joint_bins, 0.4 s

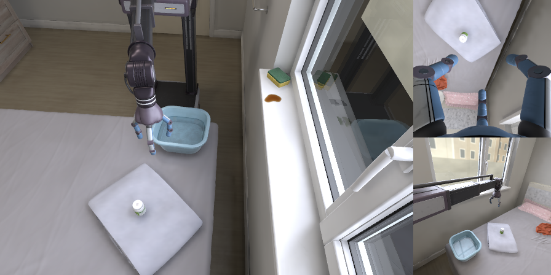R joints -12 201 201 0 -78 -58, 922 188 506, 20 4 -98, 32 94 10, 97, tips 0 -57 147, 49 28 147, -49 28 147. Torso joints 752. Camera 1431 398 1198, -61 -3 -79, -7 100 2

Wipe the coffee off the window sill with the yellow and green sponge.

108 114 114 128 127 134 176 128 128 128 128 128 128 128 128 128 128
